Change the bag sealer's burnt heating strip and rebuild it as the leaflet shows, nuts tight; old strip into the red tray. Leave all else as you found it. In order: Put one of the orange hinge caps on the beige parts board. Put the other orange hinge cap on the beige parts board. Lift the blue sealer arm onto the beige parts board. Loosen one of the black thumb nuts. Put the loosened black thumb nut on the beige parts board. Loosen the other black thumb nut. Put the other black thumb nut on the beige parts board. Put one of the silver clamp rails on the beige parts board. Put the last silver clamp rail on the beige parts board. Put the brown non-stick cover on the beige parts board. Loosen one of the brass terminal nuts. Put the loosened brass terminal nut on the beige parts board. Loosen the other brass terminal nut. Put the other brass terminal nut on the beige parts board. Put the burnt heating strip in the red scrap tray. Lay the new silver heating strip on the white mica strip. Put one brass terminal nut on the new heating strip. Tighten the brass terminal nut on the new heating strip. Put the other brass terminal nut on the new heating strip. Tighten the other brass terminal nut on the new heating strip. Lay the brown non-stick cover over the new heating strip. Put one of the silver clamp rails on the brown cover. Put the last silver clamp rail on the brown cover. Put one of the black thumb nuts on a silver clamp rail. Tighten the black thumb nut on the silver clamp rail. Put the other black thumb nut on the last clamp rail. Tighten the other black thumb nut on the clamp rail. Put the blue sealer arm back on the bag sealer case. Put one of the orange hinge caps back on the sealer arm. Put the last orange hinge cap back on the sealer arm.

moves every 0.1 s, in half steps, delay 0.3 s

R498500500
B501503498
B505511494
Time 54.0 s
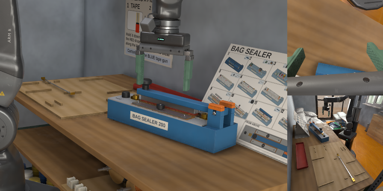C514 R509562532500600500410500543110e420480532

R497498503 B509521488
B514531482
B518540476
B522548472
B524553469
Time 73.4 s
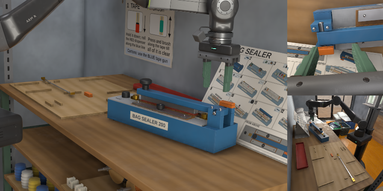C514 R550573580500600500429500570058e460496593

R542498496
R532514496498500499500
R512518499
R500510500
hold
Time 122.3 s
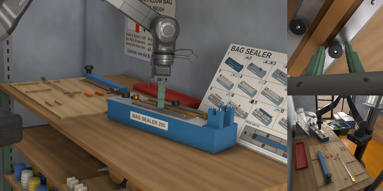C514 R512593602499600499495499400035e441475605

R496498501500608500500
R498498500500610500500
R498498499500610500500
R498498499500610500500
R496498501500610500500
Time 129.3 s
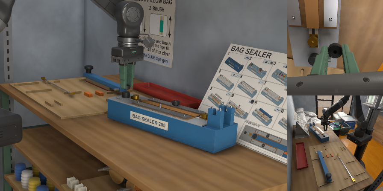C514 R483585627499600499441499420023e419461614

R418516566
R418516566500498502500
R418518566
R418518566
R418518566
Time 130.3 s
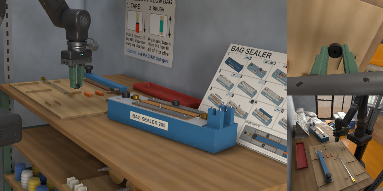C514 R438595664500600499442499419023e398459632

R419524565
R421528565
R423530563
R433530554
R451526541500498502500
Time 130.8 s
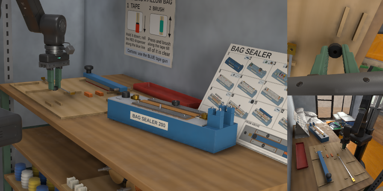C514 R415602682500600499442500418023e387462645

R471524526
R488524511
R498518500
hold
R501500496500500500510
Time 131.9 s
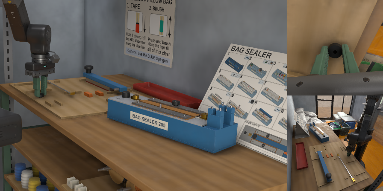C514 R401611694499600499443499418023e380470658

hold
hold
hold
R503500495
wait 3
R501476498
R507452494500508500500
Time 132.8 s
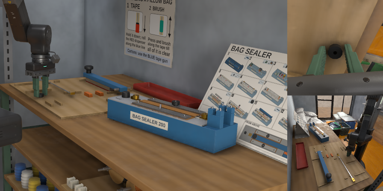C514 R402612694500600499443499418032e380470658

R535448475502538500500
R567456454500570500503
R583462444500586500500
R587468443500590500500
R588472441500592500500
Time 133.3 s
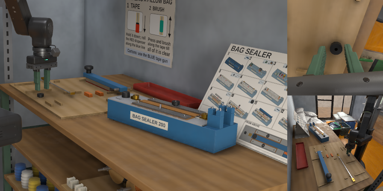C514 R405604692500600500433500426032e381465651

R590476440498594500500
R590478440498594499500
R591478442500594498500
R589476443500594498500
R588478441498594500500
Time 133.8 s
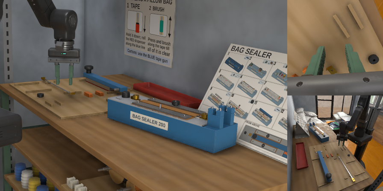C514 R429595676499600500400499504035e393460639

R590480440500594500500
R591482442500594498500
R591482442498594499500
R591482442498594499500
R588482441500594498500
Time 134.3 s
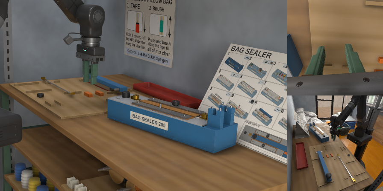C514 R454589660499600501442499582035e404459629

R588484441500596500500
R588484441500596500500
R588484441500594498500
R588486441500594498500
R589486443500596498500
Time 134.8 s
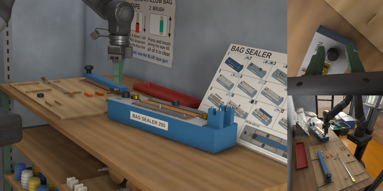C514 R480585644499600500530500595035e417462622

R589488443500596500500
R588490441500594500500
R584494442500592498500
R578498448500586498500
R558506461500564500500
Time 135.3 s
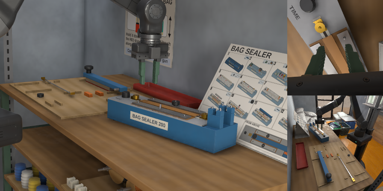C514 R505581628500600500594500533035e431469615

R537510474500542500500
R516506490498522499500
hold
hold
R498498499
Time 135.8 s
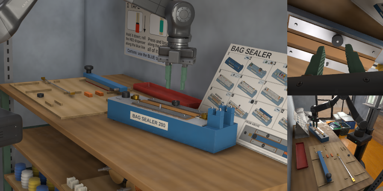C514 R524582615499600501594501465035e443478610

hold
hold
R496498501
R494496501
hold
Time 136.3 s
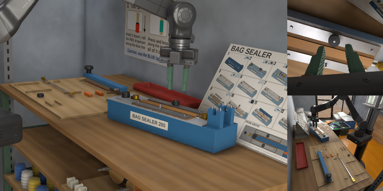C514 R525583615500600499593500463035e444479611

R496498501
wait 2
R498516500
R498534500
R496540501
R496536501502500500500
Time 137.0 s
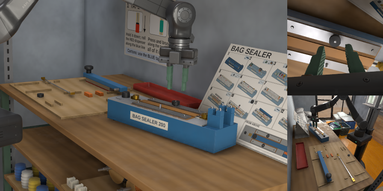C514 R525583615500600499593500463035e444479611

R498528500
R498520499
hold
R498500499
R498498500500500500465
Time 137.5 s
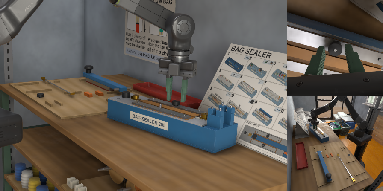C514 R525592615500600500593500463035e447483612

hold
hold
hold
hold
hold
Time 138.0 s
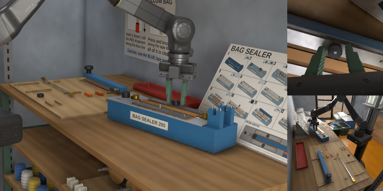C514 R525594615500600500593500463035e448483612

hold
hold
R498498499500452498500
R498498499500404498500
R498498499500390498500
R498498499500390498500
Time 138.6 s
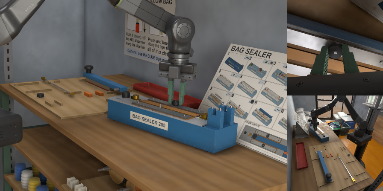C514 R525594615500600500595500468023e448483612

R498498499500390498500
R498498499500390498500
R498498499500390500500
R498498499500390500500
R498498500500390500500
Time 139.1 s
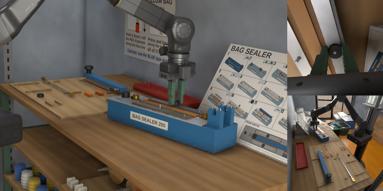C514 R524594615500600500575500566023e448483612

R498498500502390500500
R498498500502390500500
R498498500500390500500
R498498500500390500500
R498498500502390500500
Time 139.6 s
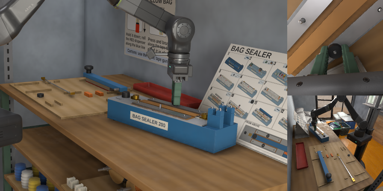C514 R524594615499600500479500598023e448483612

R498498500502390500500
R498498500500390500500
R498498500500390500500
R498498500500390500500
R496498501502388500500
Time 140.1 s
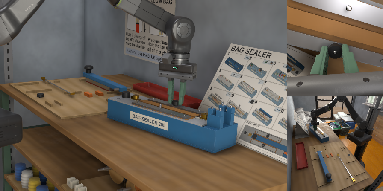C514 R525594615499600500404500529023e448483612

R496498501502388500500
R496498501500390500500
R496498501500390500500
R496498501500390500500
R496498501500398500512
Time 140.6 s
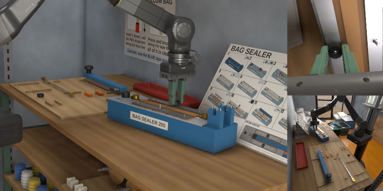C514 R525594615500600500428500430023e448483612

R496498499500438500500
R496498499500478500500
hold
hold
hold
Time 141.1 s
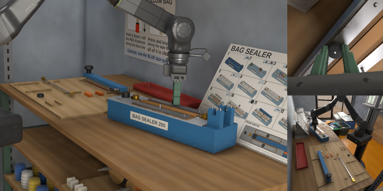C514 R525594615500600500501500400023e448483612

R498498500500510500500
R498498500500548500500
R498498500500588500500
R498498499500606500500
R498498499500610500500
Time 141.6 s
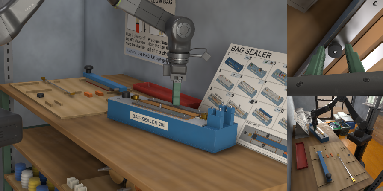C514 R525594615500600500494500400035e447483612

R498498500500610500500
R496498501500610500500
R496496501500610500500
R498496499500608500500
R498498499500608500500
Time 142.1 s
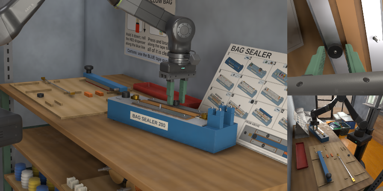C514 R525594615499600500412499453035e448483612

R498498500500610500500
R498498500500610500500
R498498500500610500500
R496498499500610500500
R496498499500608500500
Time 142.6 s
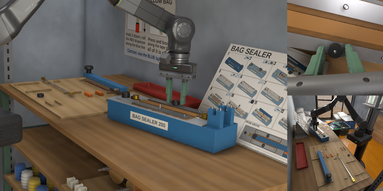C514 R525594615500600500416500554035e448483612

R498498500500608500500
R498498500500610500500
R498498500500610500500
R496498499500610500500
R496498499500610500500
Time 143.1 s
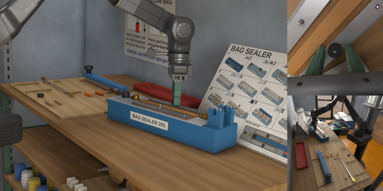C514 R525594615500600500505500600035e447483612

R498498500500608500500
R498498500500608500500
R498498500502610500500
R498498499502610500500
R498498499500610500500
